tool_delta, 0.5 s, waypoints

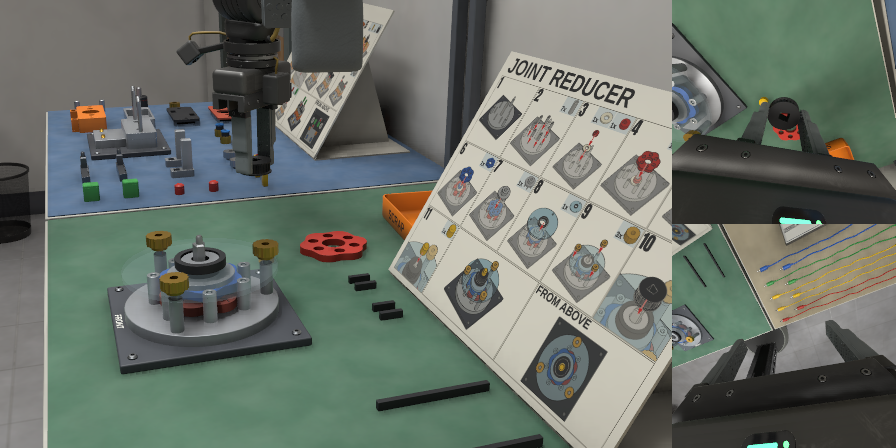R -12 28 307, 0 100 0, 16 0 -99, 110. L -103 278 1010, 0 100 0, 47 0 88, 40. Base. Camera 398, 0 34 94, 100 -1 0

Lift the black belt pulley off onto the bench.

R500500500 L505517584499500508490 B500500500
